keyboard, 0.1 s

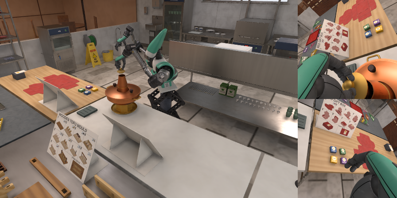R -291 537 2066, -1 100 0, -93 -1 -37, 73, tips 15 3 124, 24 91 126, 7 90 126, -10 40 66, -21 39 59. L -242 578 1599, -2 100 1, 95 2 -31, 13, tips 15 -31 124, 24 -58 125, 6 -61 125, -10 -43 56, -22 -42 51. Base. Camera 981, 0 48 88, 100 0 0

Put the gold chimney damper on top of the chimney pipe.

L> x13
